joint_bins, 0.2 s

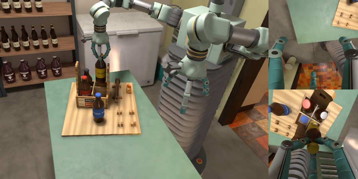R joints 110 52 -107 97 -112 106 -41, 506 -322 281, -1 0 -100, -65 -76 1, 21, tips 0 -19 145, 16 9 146, -16 9 146. L joints 121 35 -106 79 -107 120 -86, 545 244 411, -1 0 -100, 7 -100 0, 142, tips 0 82 147, 71 -41 147, -71 -41 147. Torso joints 485. Base. Camera 1089 536 860, -57 -56 -61, -75 66 8

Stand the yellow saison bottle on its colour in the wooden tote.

123 129 129 130 127 123 132 11 128 128 128 128 128 128 128 128 128 128 128 128 128 128 128 128 255 128 128 128 128 128 128 128 128 128 128 128 128 128
